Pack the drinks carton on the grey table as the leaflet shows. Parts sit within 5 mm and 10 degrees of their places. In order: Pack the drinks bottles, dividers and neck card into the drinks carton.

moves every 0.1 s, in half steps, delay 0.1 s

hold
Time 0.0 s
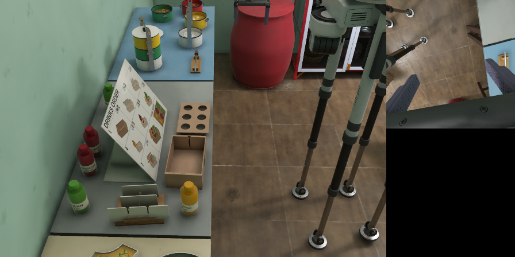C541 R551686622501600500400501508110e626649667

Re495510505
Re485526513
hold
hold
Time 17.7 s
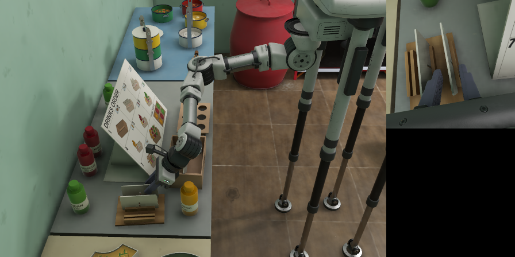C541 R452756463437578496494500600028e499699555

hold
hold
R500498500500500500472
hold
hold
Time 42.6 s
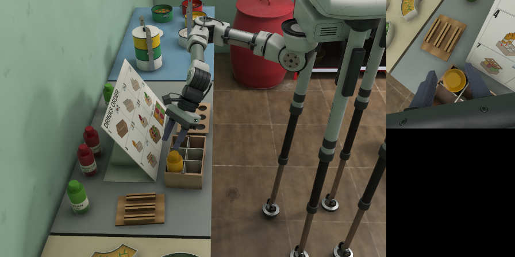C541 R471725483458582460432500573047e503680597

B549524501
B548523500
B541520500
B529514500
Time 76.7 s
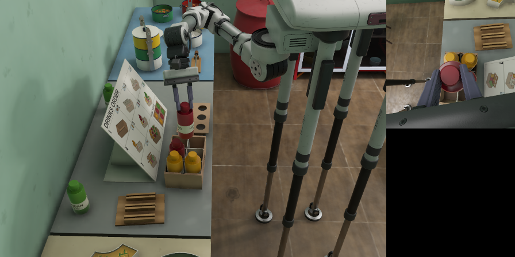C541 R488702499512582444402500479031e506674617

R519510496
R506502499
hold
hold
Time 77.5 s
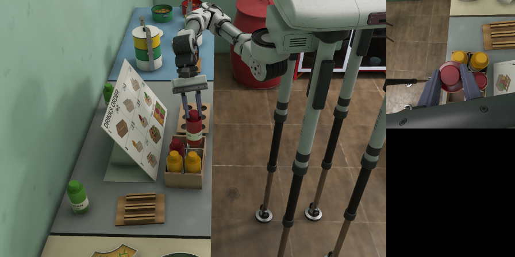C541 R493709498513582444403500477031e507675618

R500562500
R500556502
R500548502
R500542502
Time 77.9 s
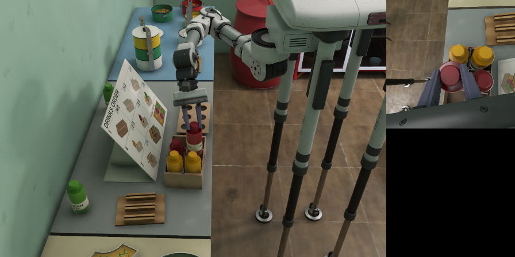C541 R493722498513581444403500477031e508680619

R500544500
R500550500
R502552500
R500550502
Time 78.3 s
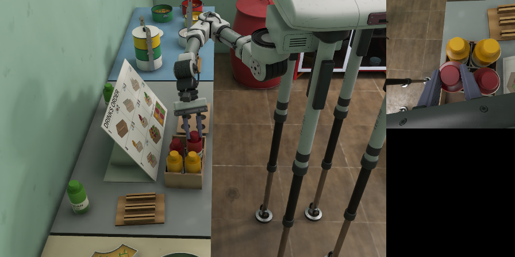C541 R493732498513582444403500477031e508685619

R500536502
R500522500
R500510500
hold
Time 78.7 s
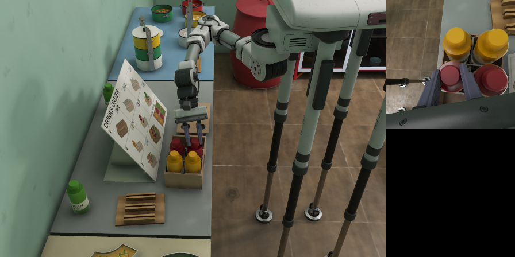C541 R493739498513582444403500477031e508688619

hold
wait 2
R500502500
R498506500502500500516
hold
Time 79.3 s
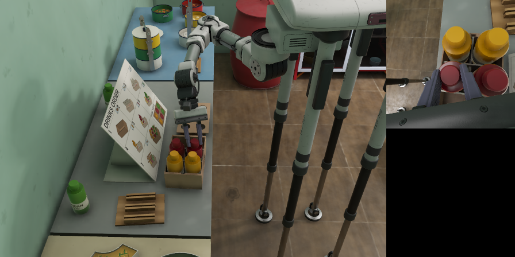C541 R493740498513582444403500477031e508688619

hold
hold
R500502500
hold
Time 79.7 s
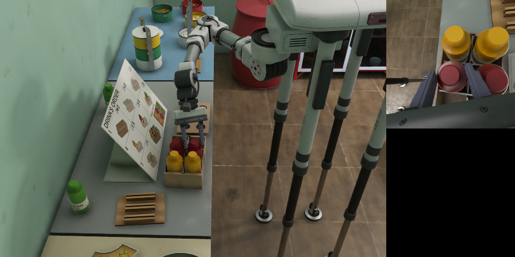C541 R493740498513582444403500477047e507688619

R500498500
R500488502
R499478504
R494466501500502500500
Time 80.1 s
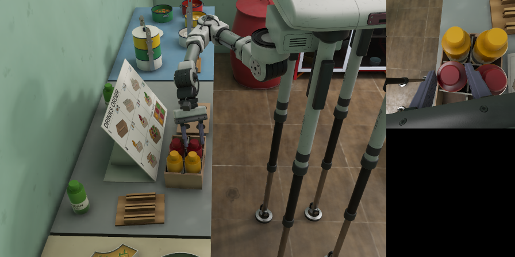C541 R493739499513582444403500477047e507688619

R483458492498504500513
R470452479498506500500
R458448468500508500500
R443448453500510500500
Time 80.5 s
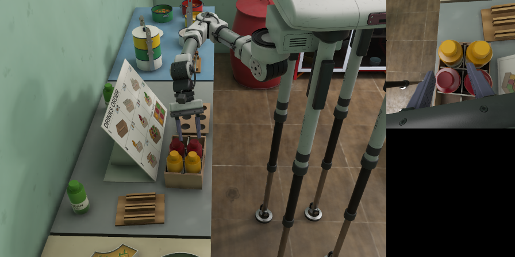C541 R488730496511582444402500481059e506684618

R431452440500514500500
R424456433500516500500
R423456430500516500500
R421456430498514500500
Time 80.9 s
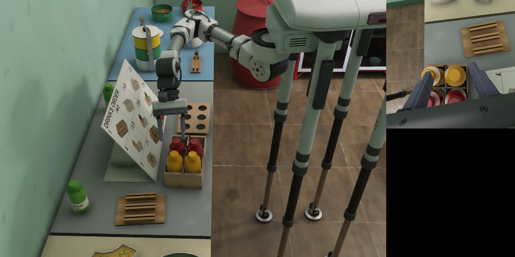C541 R474720483506582443400500491060e493676606

R418458433498516500500
R414464441500516502500
R411470448500516502500
R406478460500516500500
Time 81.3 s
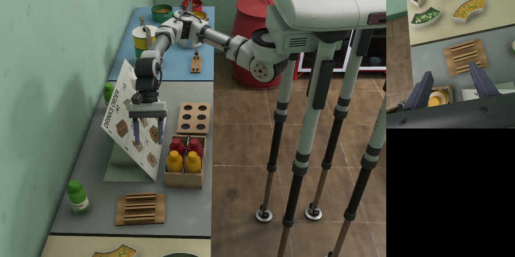C541 R456711469499582443400500502060e482670591

R398486472500516500500
R391492483500516502500
R388498490500516502500
R386504496500516500500
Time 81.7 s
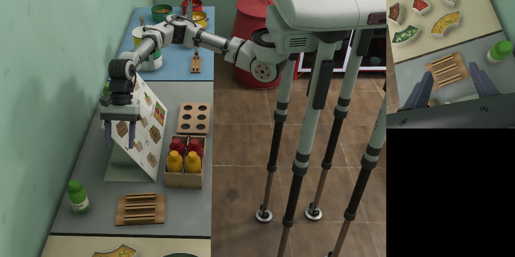C541 R434708463493582443401500513060e477669579

R386506498500516500500
R392512497502516502500
R402522498502514502500
R420540499500512502500
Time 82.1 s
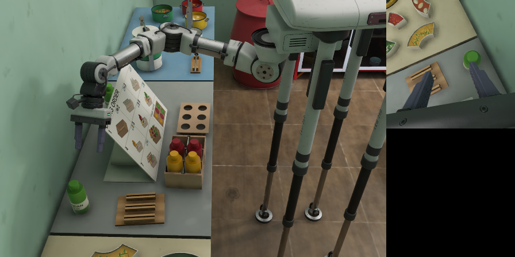C541 R411709461487582445403500524060e472671568

R438556501500508500500
R461566502502506500500
R482566500
R493556503500502502500
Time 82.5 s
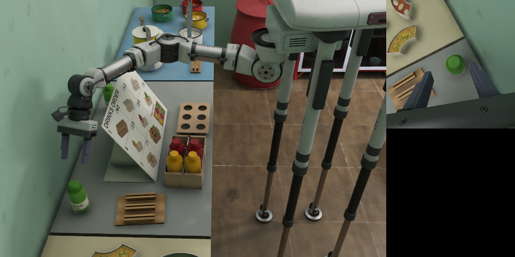C541 R399721461484582446404500529060e469677560

R498546502
R500526502
hold
hold
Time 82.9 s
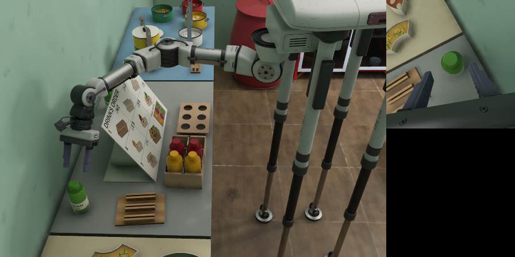C541 R399729461483582446404500529060e469682560

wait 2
R498510491
R493522484
R491536476
R492544470
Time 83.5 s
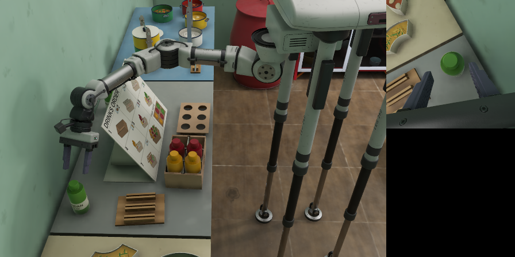C541 R398731460483582446404500530060e469683559

R492542472
R493534476
R496526483
R496516491
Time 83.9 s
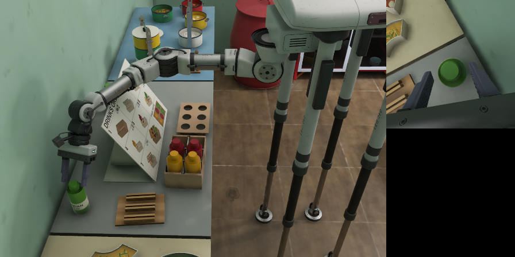C541 R396739454483582446404500529060e468688552

R497506495
R500502498
hold
R500500502500500500462
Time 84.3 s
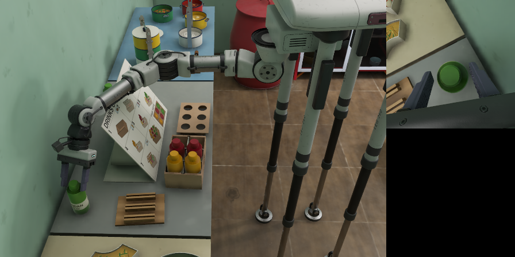C541 R396741452483582446404500529060e468689550

hold
R500500500
hold
hold
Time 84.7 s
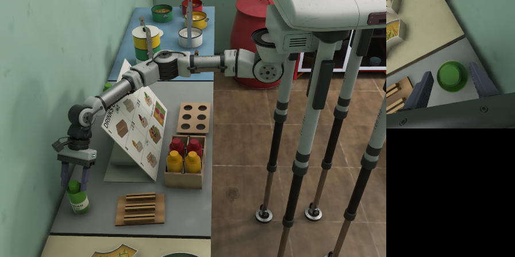C541 R396741452483582446404500530058e468689550

hold
hold
hold
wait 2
R500490500
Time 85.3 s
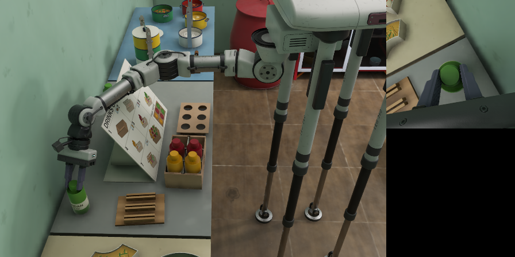C541 R396741452483582446404500530031e468689550

R500476500
R504456499
R510444500498498500500
R524432503498496500500
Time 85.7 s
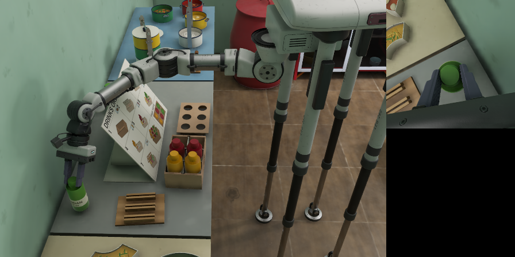C541 R397735452483582446404500529031e468686551

R540428502500494500500
R559430502500490502500
R575434502500488502500
R584440508500486500500
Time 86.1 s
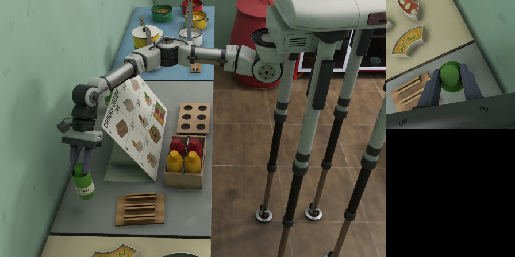C541 R407721453486582444403499524031e469679557

R590446511500486498500
R590452521498486500500
R585460534498486500500
R579468550500486500500
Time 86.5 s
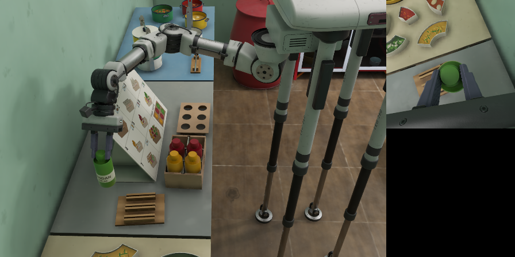C541 R426711457491582443401499514031e472672568

R576476563500484498500
R572480573500484500500
R571484581500486500500
R570486584500486500500
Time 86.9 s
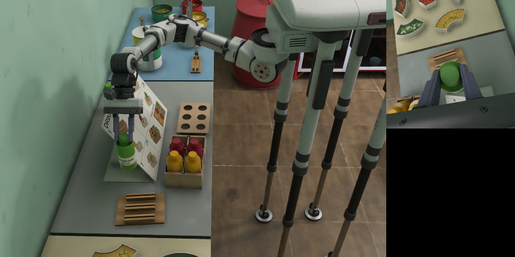C541 R441706470497582443400499504031e478670584

R570484583498484498500
R568486582498484498500
R568486582500486500500
R570486584500486500500
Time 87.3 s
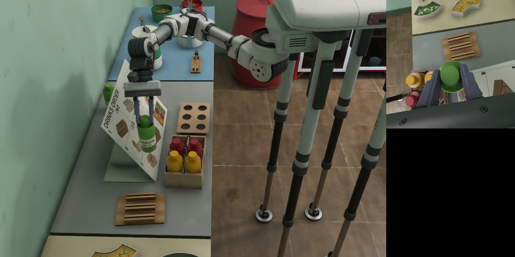C541 R456703488504582443400500493031e489672601

R570486584500486500500
R567490580500486500500
R562496575500486500500
R550504562498488500500
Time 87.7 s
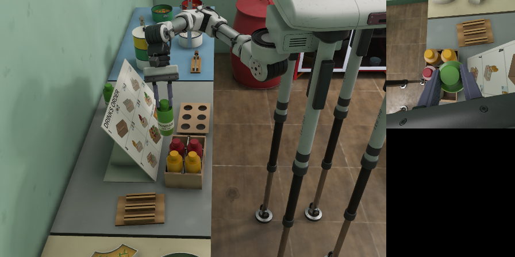C541 R471701506509582444401499484031e503676615

R539512547498490498500
R526518530e533514519
R515518517e520510510
R504512509e509506504
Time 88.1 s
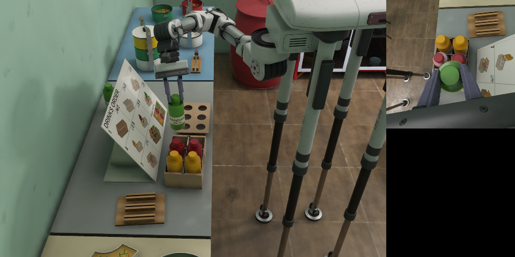C541 R478704514513582444402500478031e513682622

R502504502500498500500
hold
R500498500
R500500502
R500512502
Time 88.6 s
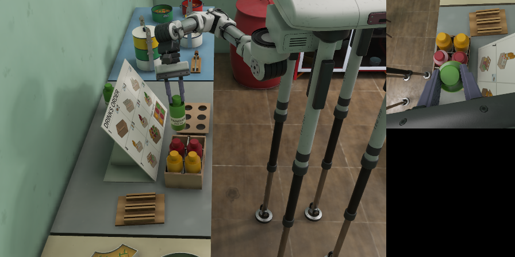C541 R479705515513582444403500477031e514683623

R500528500
R500546500
R498558500
R500560500
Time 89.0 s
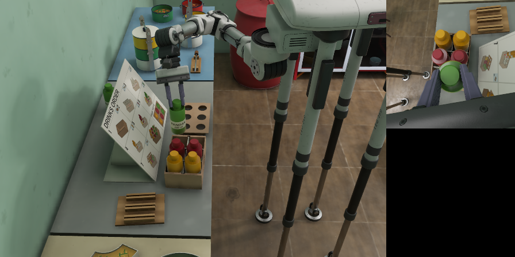C541 R479711515513582444403500477031e515686623

R500556500
R500548500
R500542502
R500544502
